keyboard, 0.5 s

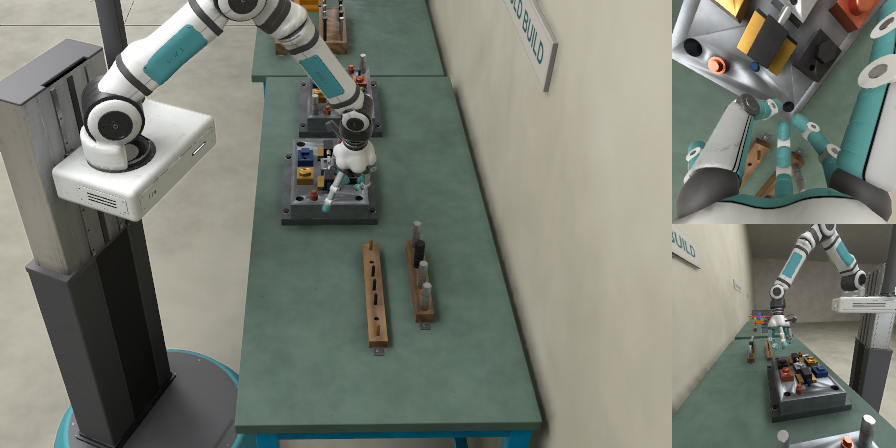R 56 1187 1591, -1 97 26, 96 8 -28, 19, tips 0 -17 147, 113 -37 129, 10 15 147, -10 14 147, -112 -37 129. Base. Camera 2164, 1 64 77, 100 -1 0

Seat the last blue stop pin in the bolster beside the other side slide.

> a41 f3 w14 x15 thumb 0 7 0 middle -4 -7 -1 ring 6 -6 -1
